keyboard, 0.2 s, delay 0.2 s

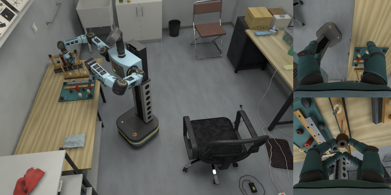R -853 1289 1713, 20 98 -4, 19 0 98, 25, tips 19 -20 131, 19 22 131, -19 9 127, -19 -7 127. L -464 1135 1203, 0 100 0, -100 0 -8, 112, tips 19 66 131, 19 -66 131, -19 -66 131, -19 66 131. Base. Camera 2262, -4 74 68, 100 5 0

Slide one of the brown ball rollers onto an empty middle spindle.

R> d1 f22 x15
